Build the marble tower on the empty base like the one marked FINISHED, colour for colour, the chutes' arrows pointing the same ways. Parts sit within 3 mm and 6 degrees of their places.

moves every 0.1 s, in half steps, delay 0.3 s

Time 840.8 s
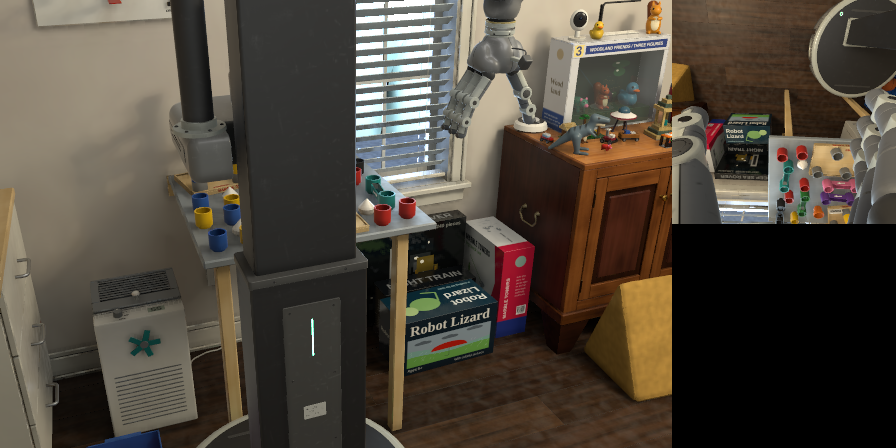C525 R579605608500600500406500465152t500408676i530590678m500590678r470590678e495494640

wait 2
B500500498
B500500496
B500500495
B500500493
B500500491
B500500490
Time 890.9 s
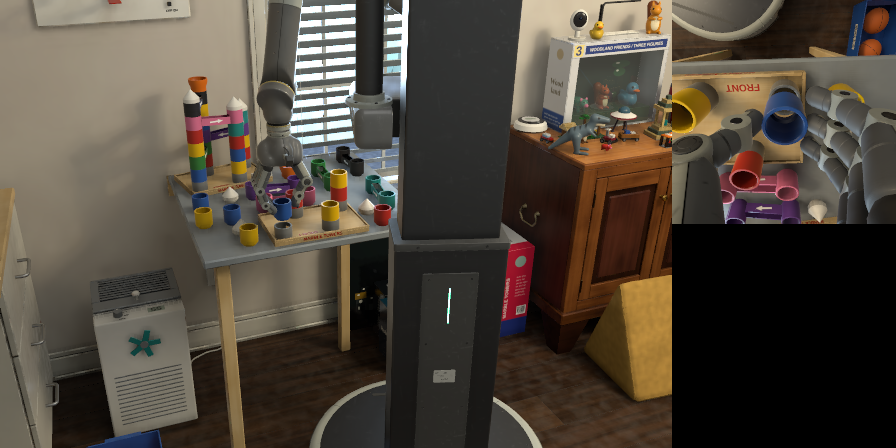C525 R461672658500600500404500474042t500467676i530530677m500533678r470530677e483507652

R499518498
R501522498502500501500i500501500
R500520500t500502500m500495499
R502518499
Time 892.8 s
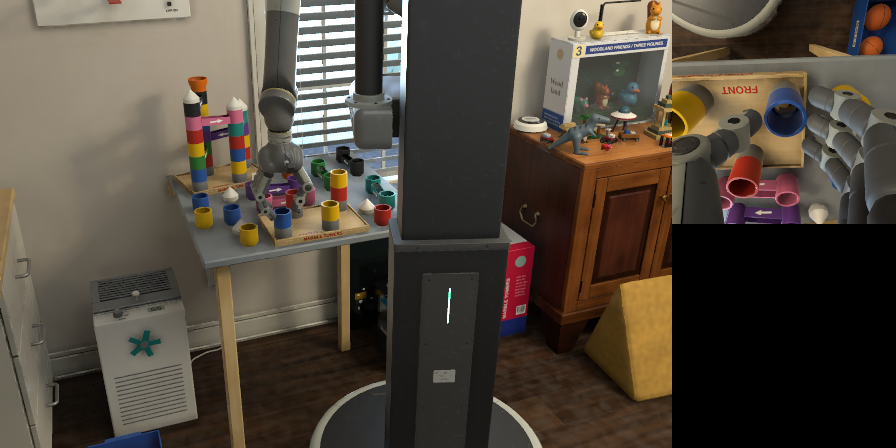C525 R461673659499600501404499473046t500465676i530532678m500534678r470532677e484507652

R526490605
R528496604500498500500
R526498605
R526500605500498500500
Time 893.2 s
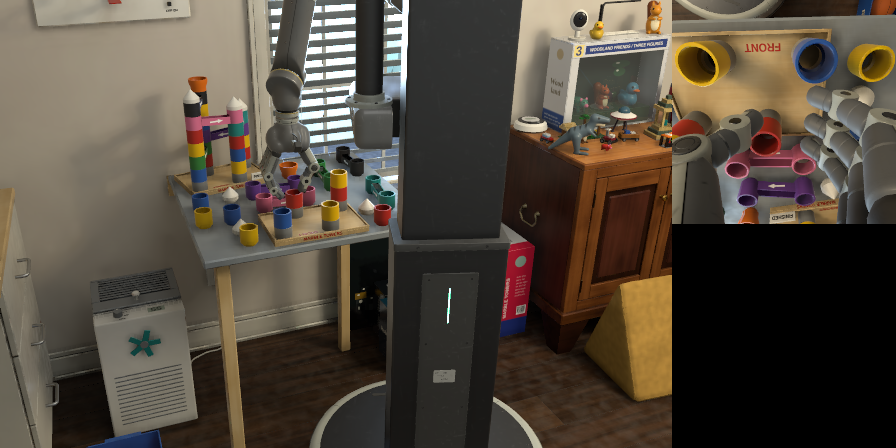C525 R466668680499600500404499473042t500466676i530531678m500532678r470531678e499506668

R525504603
R526506605500498500500
R526506605
R525508603502498499500
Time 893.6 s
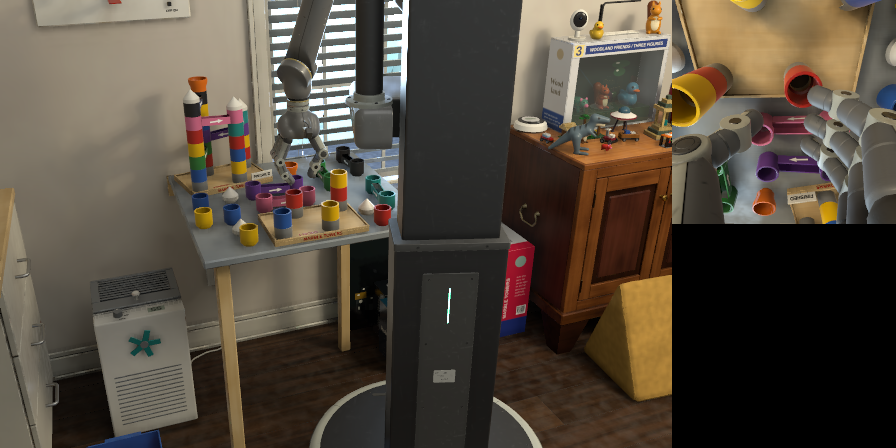C525 R472668703499600500404499471042t500466676i530532678m500532678r470531678e512511680

R525510603502498499500
R525512603500498500500
R526516605500498500500
R525520603502498499500
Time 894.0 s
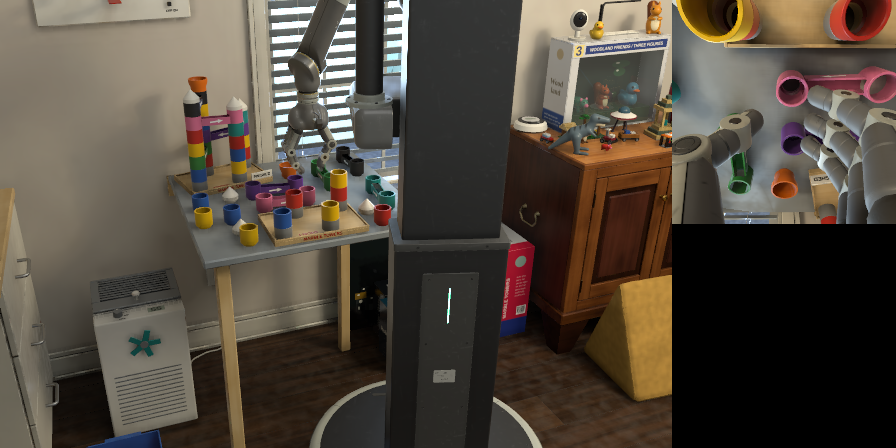C525 R477669726500600500405500469042t500466676i530532678m500532678r470531678e521520690

R522522591502498501500
R518522576502498501500
R515522556
R507522533
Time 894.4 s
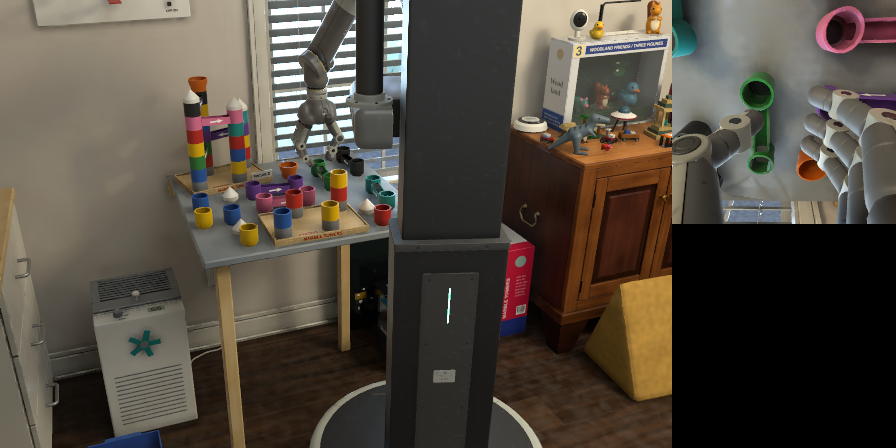C525 R483673748500600499405500468042t500466676i530532678m500532678r470531678e527534697

R502514514
hold
hold
hold
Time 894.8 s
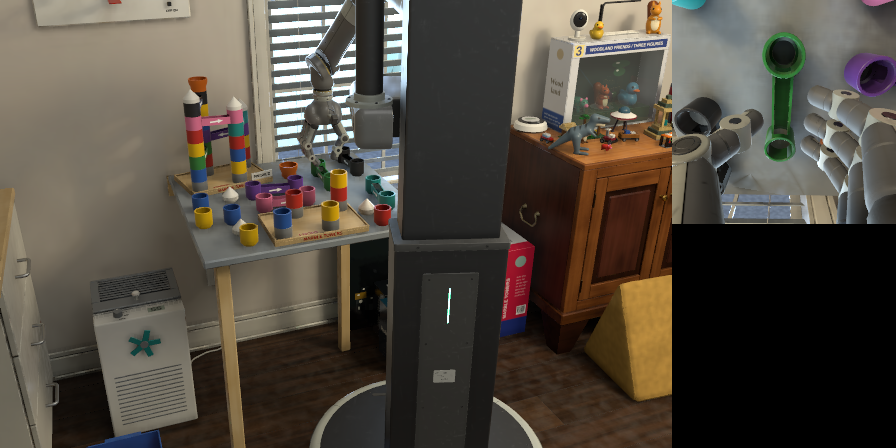C525 R485678759499600500405499467042t500466676i530532678m500532678r470531678e528543699

R500516500500498500500
R500536500499498498500
R500544500
R498540501t500504500i500495500m500496500r500495500
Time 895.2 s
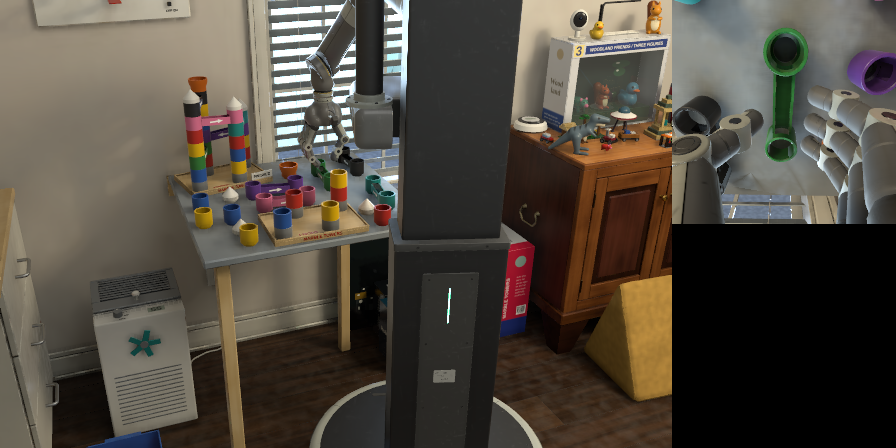C525 R485678759499600500406500467042t500466676i530532678m500532678r470531678e527543699

R500534500t500510500i500494500m500490500r500494500
R502526499t500506500i500494500m500495500r500494500
R502518499t500505500i500494500m500495500r500494500
R500510500t500501500i500499500m500499500r500499500
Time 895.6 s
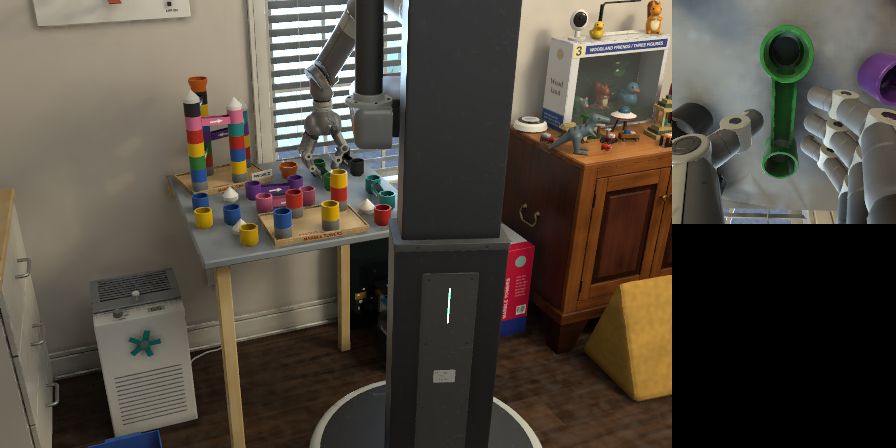C525 R485687759500600500406500466039t500468676i530530678m500530678r470529678e526551700

Rt500505499i500497499m500496499r500497499
Rt500512496i500494498m500493498r500494498
Rt500515495i500492498m500492498r500492498
Rt500511496i500494498r500494498
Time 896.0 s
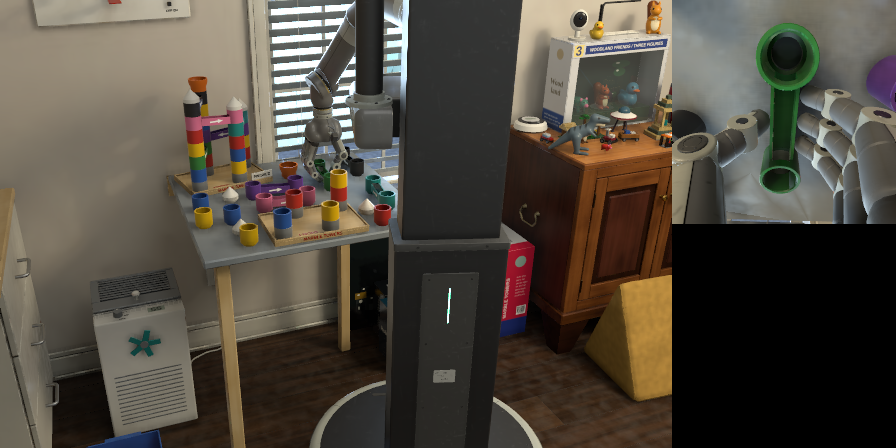C525 R485691759500600500406500466027t500473676i530524678m500524678r470524678e525554700

R500496500t500510497
R499474496t500509497
R497450488i500495499m500494499
R491432467500504500500t500508498i500496499m500495499r500495499
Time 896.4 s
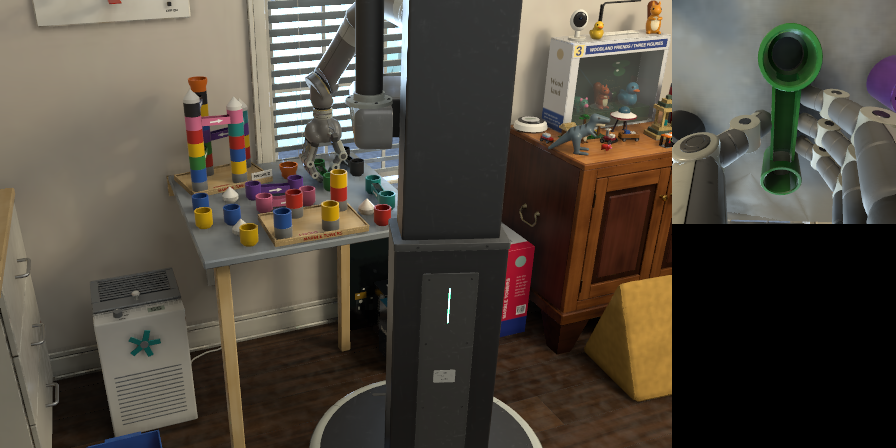C525 R485691759500600500406500466022t500477675i530523678m500522678r470522678e525553700

R487430441500508500500r500496499
R479438421500512500500
R477450411498516501500t500507498
R475458405498518499500t500506498i500496499m500496499
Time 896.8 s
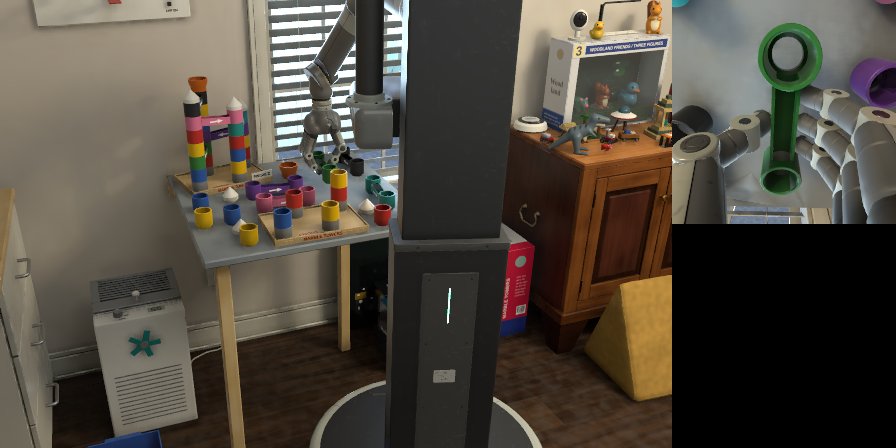C525 R484680754500600501405500468022t500476675i530523678m500522678r470522678e526537697

R474466403498518499500i500497499r500497499
R473472399498518501500t500505498
R476476401500518500500
R474478401499518498500
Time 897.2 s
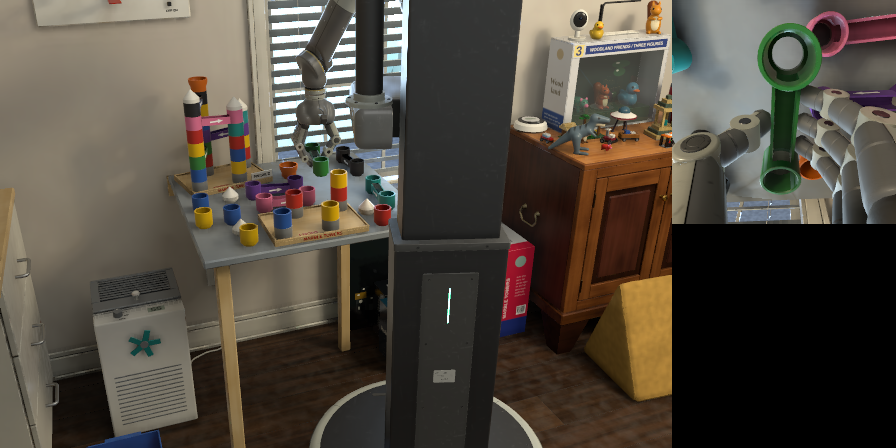C525 R479669734500600501402500480023t500476675i530523678m500522678r470522678e520520689

R472482400498518499500
R473486398498518501500
R475490399498518501500t500507498r500496499
R475494399498518499500
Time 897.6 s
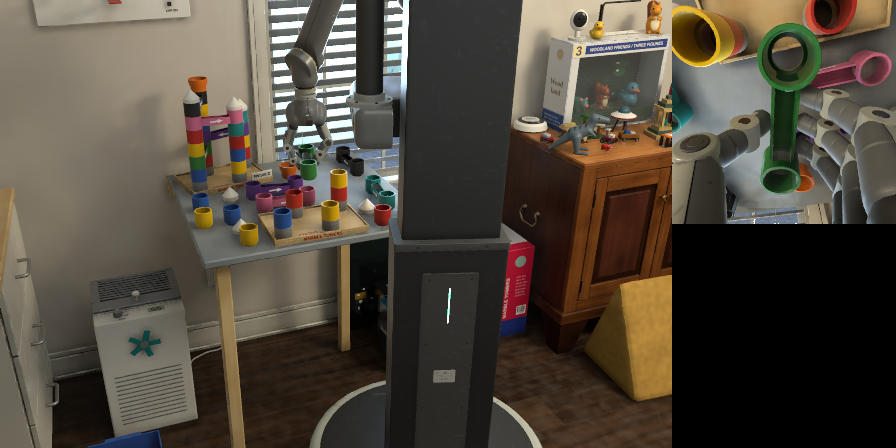C525 R473664712500600501400500494023t500476675i530523678m500522678r470522678e512509679

R473498399499518498500
R476502409500516500500
R480506423498514501500
R486514446
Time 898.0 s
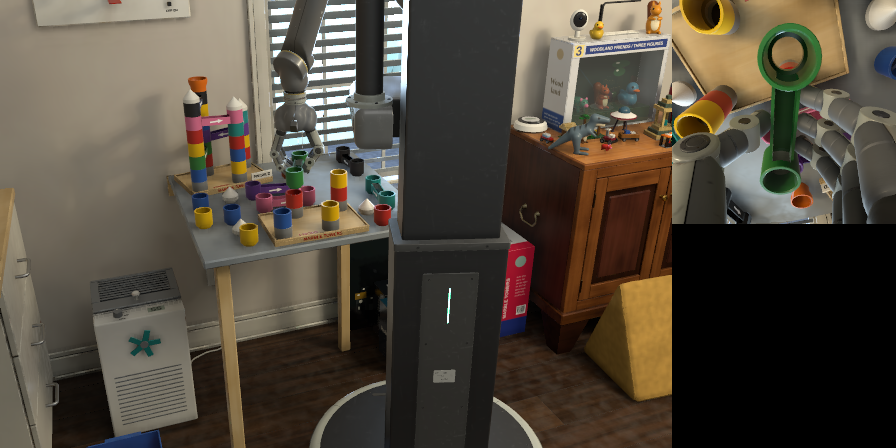C525 R468662690500600500400500508023t500476675i530523678m500522678r470522678e501503667

R491518467500504500500
R496512485
hold
hold
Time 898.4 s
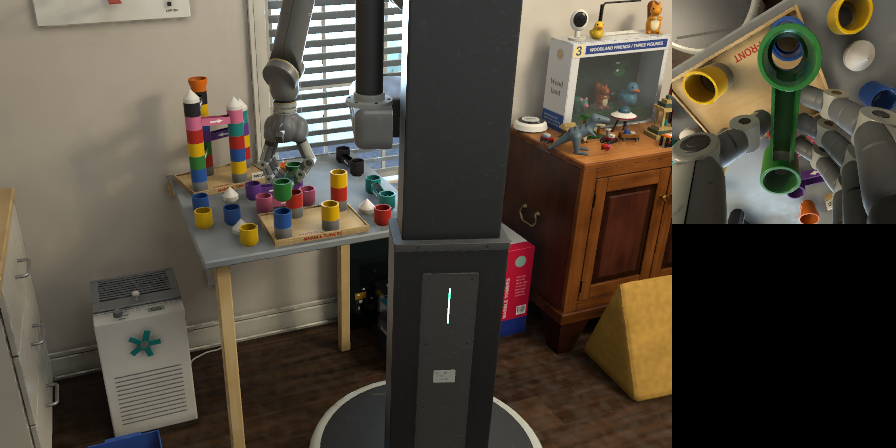C525 R463664675500600500401500517023t500476675i530523678m500522678r470522678e493503660

hold
R502510499500498500500
R504520499
R502522499500498500500
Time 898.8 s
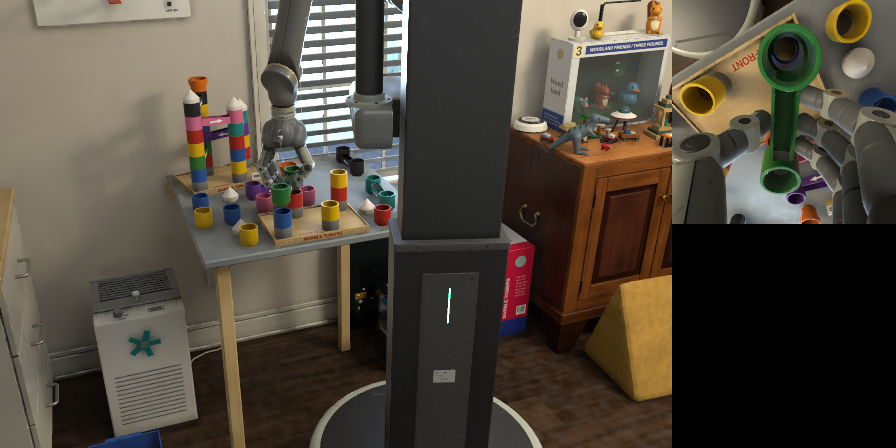C525 R463666674500600500402500517023t500476675i530523678m500522678r470522678e493503659

R500520500
R500516500
R502514499501500502500
R502512501
